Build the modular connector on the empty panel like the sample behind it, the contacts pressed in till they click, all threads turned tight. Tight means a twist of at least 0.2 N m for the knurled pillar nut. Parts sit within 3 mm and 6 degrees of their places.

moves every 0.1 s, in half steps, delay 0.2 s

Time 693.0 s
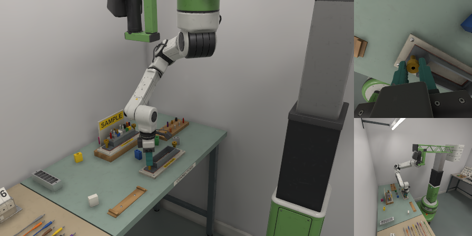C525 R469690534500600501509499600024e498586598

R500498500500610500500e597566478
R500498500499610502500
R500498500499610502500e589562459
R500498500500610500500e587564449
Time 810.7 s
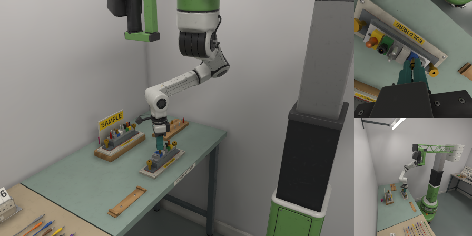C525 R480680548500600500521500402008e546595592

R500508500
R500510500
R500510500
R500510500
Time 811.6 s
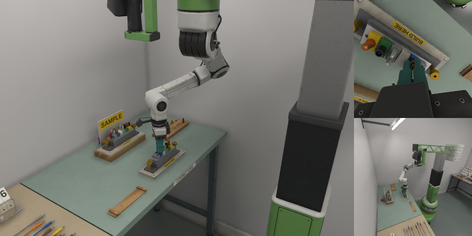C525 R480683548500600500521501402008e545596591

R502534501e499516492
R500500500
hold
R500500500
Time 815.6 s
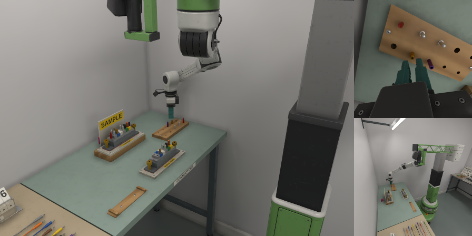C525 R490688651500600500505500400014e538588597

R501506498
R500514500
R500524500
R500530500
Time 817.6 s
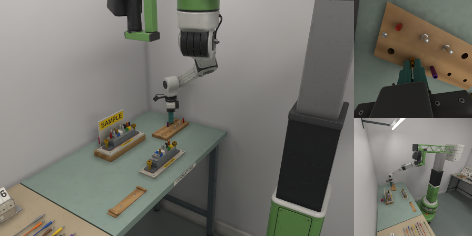C525 R490696651500600500505500400008e534593596

R501456496
R498430486
R495416468500502500500
R491420444498504499500
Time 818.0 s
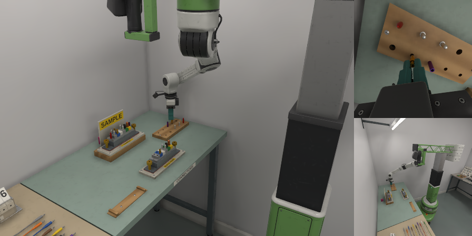C525 R490687649500600500505500400008e540586598

R490438420498506499500
R487456405497506500500
R484472398497506500500
R484484395498506499500e526488493
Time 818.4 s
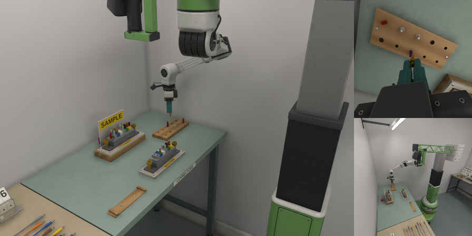C525 R488673634500600500501500400008e551575598

R482490394500508500500
R484494392499508502500
R485494393499506502500
R484496395498506499500
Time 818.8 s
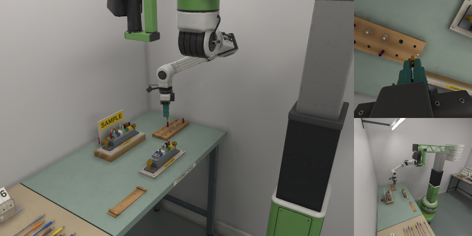C525 R484670611500600500496500400008e556573597

R482496394498508499500
R482496394500508500500e491522498
R484494395500506500500e487530497
R484494395498506499500
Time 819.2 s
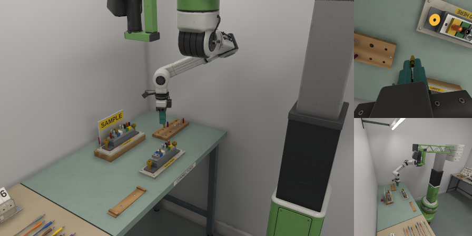C525 R481669588500600500490500400008e555575597

R485496393498506499500
R485498393500506500500
R485508401500506500500
R486526412500506500500e464564484
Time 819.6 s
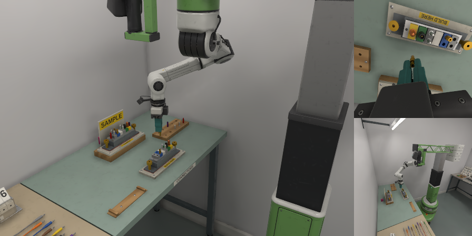C525 R477668565500600500486500401008e549583596

R490536436
R495534465500502500500
R499524489
R501510498
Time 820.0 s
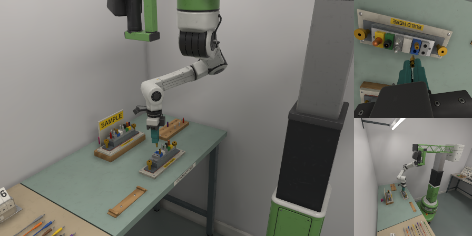C525 R475675551500600500483500401008e543594593

R502502501
hold
hold
R500502500
R500506500500502500500
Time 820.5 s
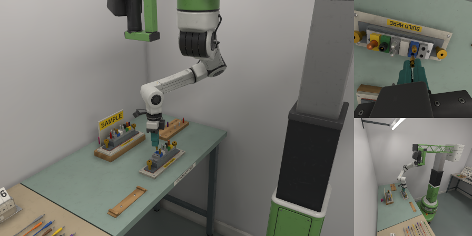C525 R475676551500600500483500401008e543594593

R500508500
R500508500
R500510500
R500510500
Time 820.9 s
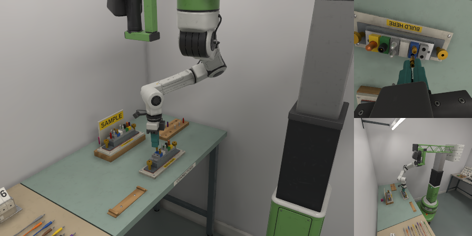C525 R475678551500600500482500402008e543595593

R500510500
R500510500
R500508500
R501508498
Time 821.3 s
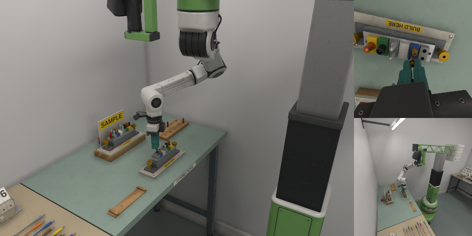C525 R475680551500600500482500402008e542596592

R501510498
R500510500
R500508500
R500508500
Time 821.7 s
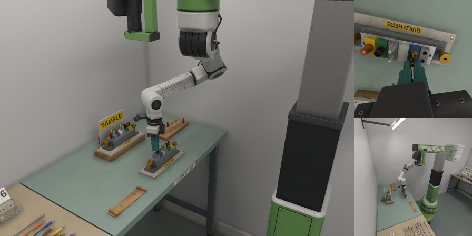C525 R475683551500600500482500402008e542597592

R500514500
R500518500
R502522501
R502526501
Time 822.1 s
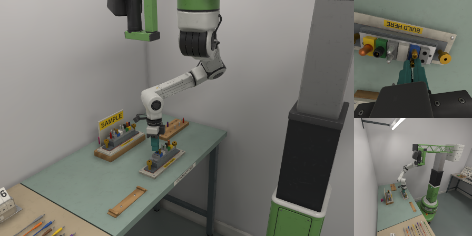C525 R475683551500600500482500402008e542597592

R502530501
R502534501
R500498500
R500498500
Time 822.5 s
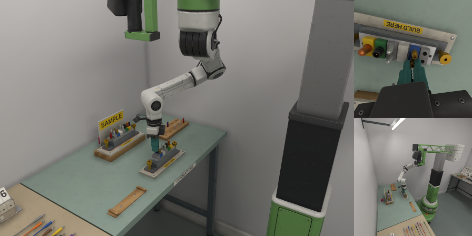C525 R475683551500600500482500402008e541597592

hold
hold
hold
hold
R502500501500500500510
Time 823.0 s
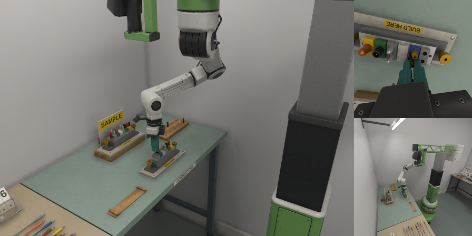C525 R475683551500600500482500402007e542597592

R502500501500500500505
hold
hold
hold
hold
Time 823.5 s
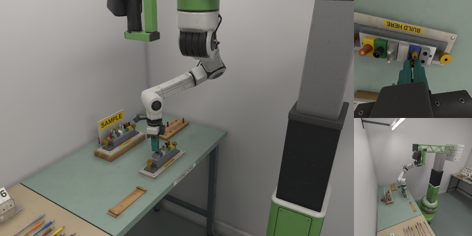C525 R475683551500600500482500402016e542597592

hold
hold
hold
hold
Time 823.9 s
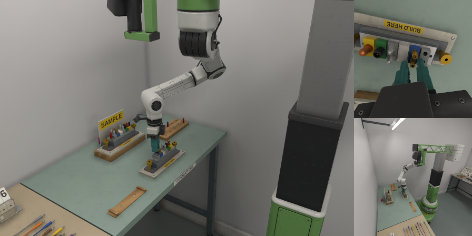C525 R475683551500600500482500402013e542597592

R500496500
R500484500
R501472506
R507458526
R513456551
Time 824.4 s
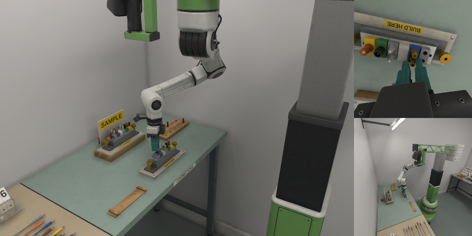C525 R475681551500600500482500402012e542595593

R518478576e544450509
R522502592
R524514598499498502500
R525518600499494502500
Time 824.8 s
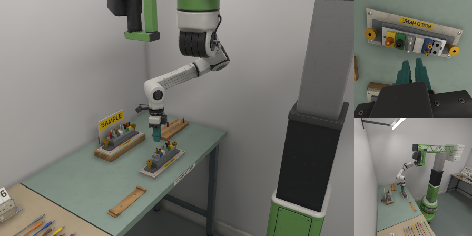C525 R478675564500600500482500402012e550585595

R525518600500488500500
R524518598500480500500e513474503
R524518598500476500500e509482502
R524518598500476500500e503486502
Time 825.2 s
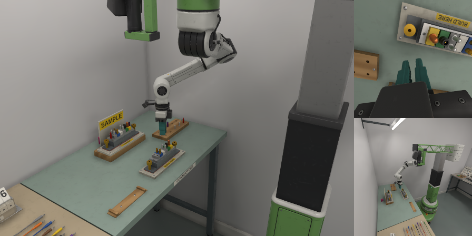C525 R484678585500600499489499401012e555577596

R524518598502474501500e500490503
R524518598502474501500e496500502
R524518598500474500500e494508501
R522518597500474500500
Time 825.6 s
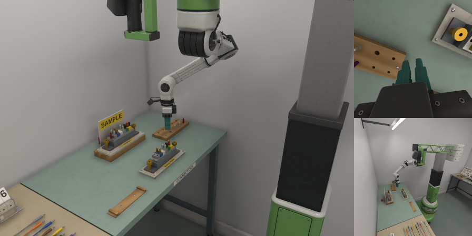C525 R489682607500600500507500400012e555575596

R522516592502476501500
R519514582502480501500
R515510558501486498500
R510506536501492498500
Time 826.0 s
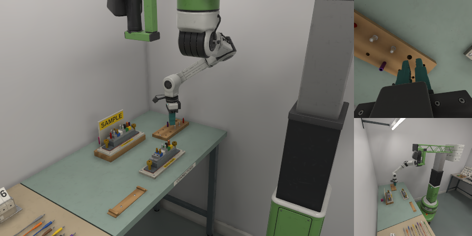C525 R494686628500600499525499403012e552579597

R503502515
hold
hold
R500500500
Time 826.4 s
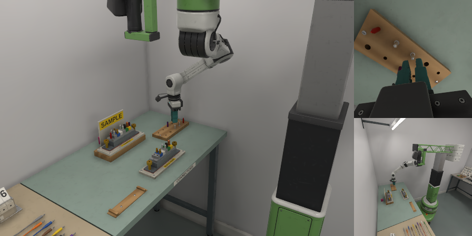C525 R495687634500600499530499405012e550580597

R500502500
R500510500
R501520498
R501534498
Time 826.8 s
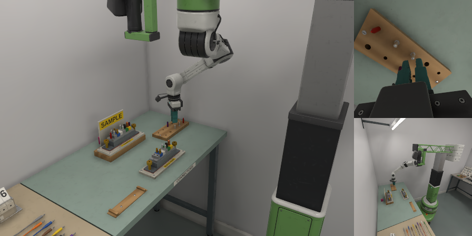C525 R495688634500600500530500405012e550581597

R500542500
R500536500
R500522500
R500510500
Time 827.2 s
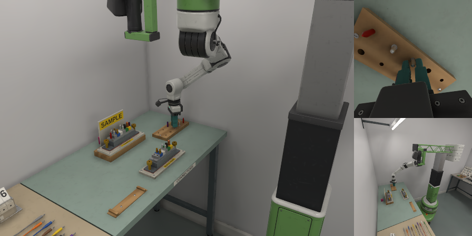C525 R495696634500600499530499405012e547586596

hold
hold
R501500498500500500487
hold
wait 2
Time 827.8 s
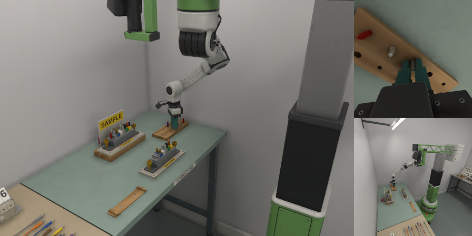C525 R496698634500600500530500405012e546587595

hold
hold
hold
R500490500
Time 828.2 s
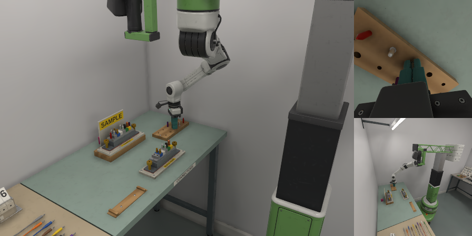C525 R496698634500600500530500405006e546587595

R500478500
R498454496
R496428489
R494416469500496500500
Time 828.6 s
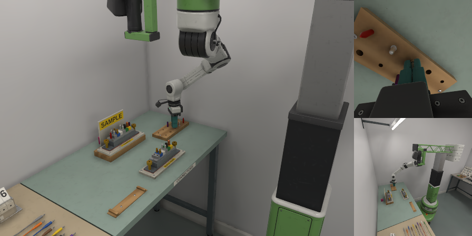C525 R495693634500600500530500405006e548583596

R491420447500490500500e540440501
R486434428500486500500e531450499
R483450412497486500500
R482464404497484500500
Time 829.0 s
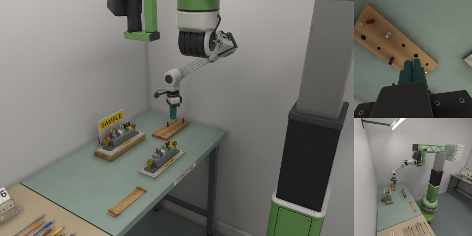C525 R493676623500600501536501407006e556570597

R480476400500484500500
R479484398500484500500
R479486398498482499500
R482488398498482499500
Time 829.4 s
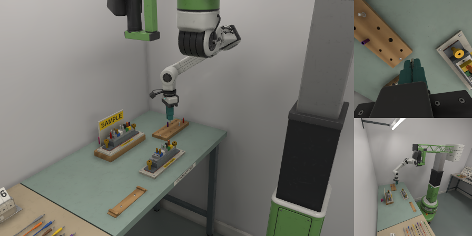C525 R489670602500600501547501412006e557564598

R482488398500482500500e479510507
R479488398500482500500
R479488398498482499500
R480488397498482499500
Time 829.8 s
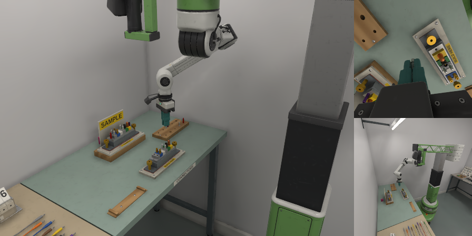C525 R485667580500600501558501419006e552565600

R480488397500482500500
R480494397500484500500e444546506
R480504400498484499500e437562498
R483528415500486500500
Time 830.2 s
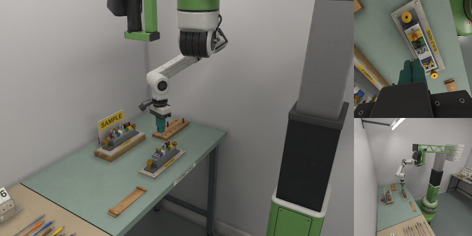C525 R480665558500600500569500427006e541572602

R487556439500486500500
R493560464500490500500
R497546485500494500500
R500524497
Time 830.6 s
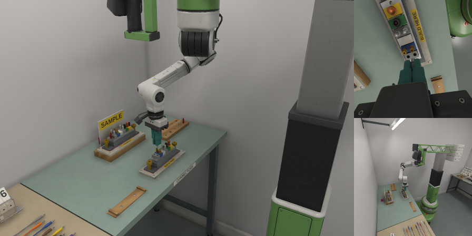C525 R477675544501600500575500434006e530586600

R500508500500498500500
hold
hold
hold
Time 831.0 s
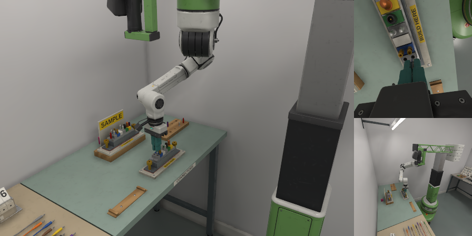C525 R477678543501600501577500436006e528587599

R500502500
R500506500
R500508500
R500510500
R501510498
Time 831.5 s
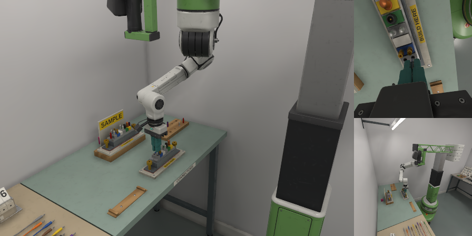C525 R477679543501600501576500436006e528588599

R501510498
R500508500
R500508500
R500510500
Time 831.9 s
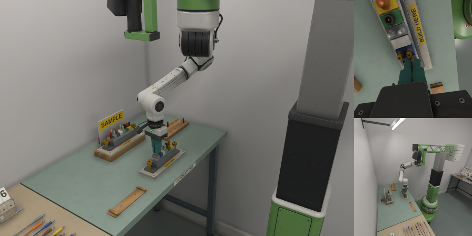C525 R477682543501600501576500436006e528589599

R500510500
R500508500
R500508500
R500510500
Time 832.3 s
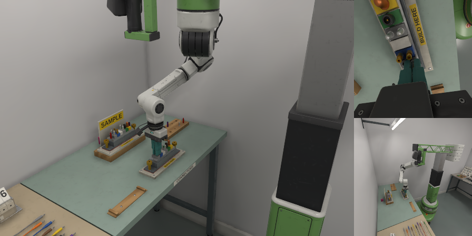C525 R477684543501600501577500436006e528590598

R500510500
R500512500
R500516500
R500520500
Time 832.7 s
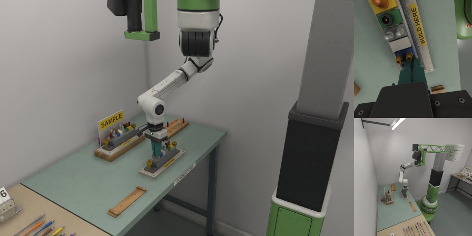C525 R477685543501600501576500436006e528590598

R502524501e509516492
R500528503e509518492
R500532503e503516493
R500532500e499514494
R500500500e502500501
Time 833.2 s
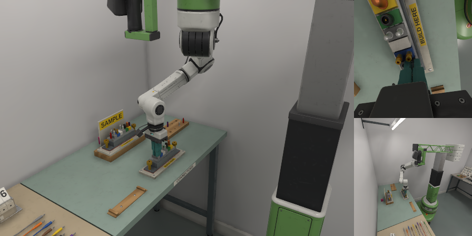C525 R477685543500600501577500436006e529591597

hold
R500502500
hold
hold
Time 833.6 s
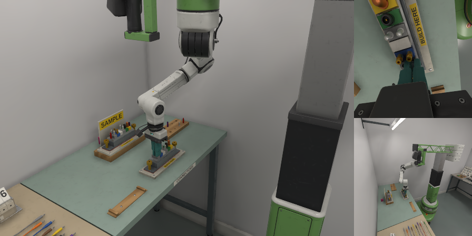C525 R477685543500600501576500436006e529591598

hold
R500500500
hold
hold
hold
R500500500500500500510
R500500500500500500507
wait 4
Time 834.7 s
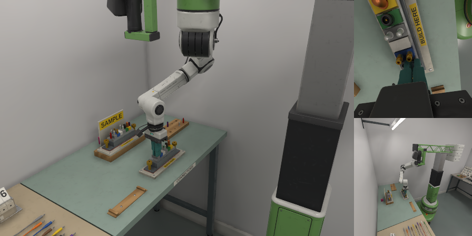C525 R477685543501600500576500436009e529591598

R500494500
R500482500
R502464501
R504438508
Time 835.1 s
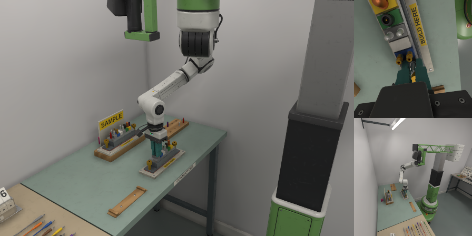C525 R477684543501600500576500436013e529590598

R506424525500502500500
R512430553501506498500e542430521
R519450579501506498500e557426512
R523476593501508498500
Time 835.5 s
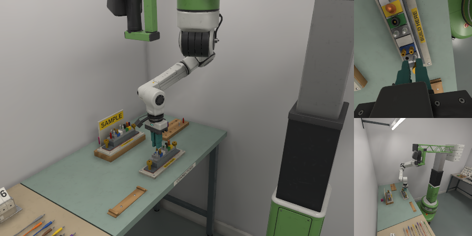C525 R478671547501600501576500435013e533579602

R523500600502508497500
R524516601501508496500
R524522601502510497500
R524526601502510497500e532486492
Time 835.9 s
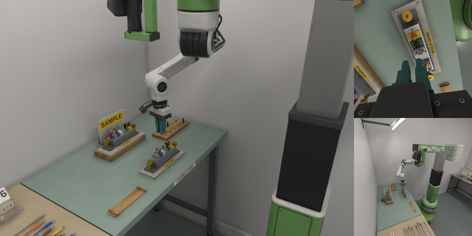C525 R483667567503600502572499431013e544566603

R523528600502508497500e525498492
R524528598502510497500
R524526598505510497500
R523526600505510497500
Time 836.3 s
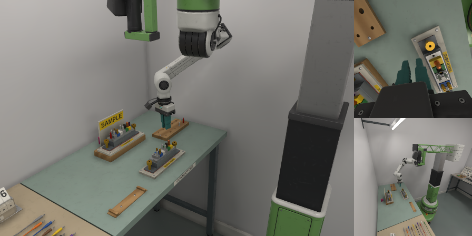C525 R488673589505600503567498426013e549564601

R523528600502508497500
R524528598502508497500
R524526598504510498500
R522526597504510498500
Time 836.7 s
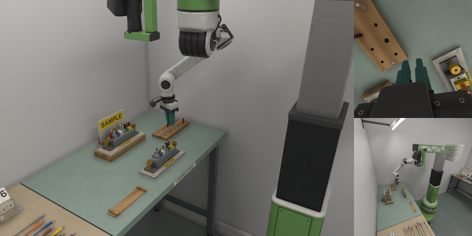C525 R493679611508600504561498421013e549566601

R522526597504508498500
R522526592504506498500e485540496
R519522579504506498500
R515514555
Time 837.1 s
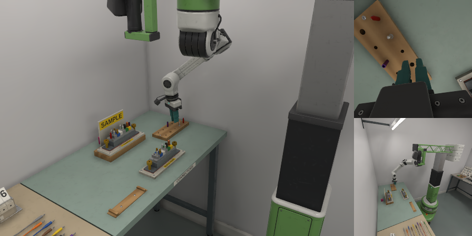C525 R498685632510599506556499417013e547573600

R507508533501502498500
hold
hold
hold
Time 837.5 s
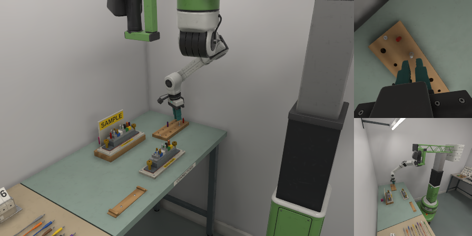C525 R501688643512599507554499416013e544577600

hold
R500508500
R500520500
R500534500
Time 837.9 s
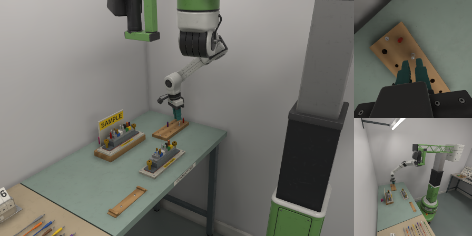C525 R501688643512599507554500416013e544577600

R500542500
R501536498
R501524498502500501500
R500512500
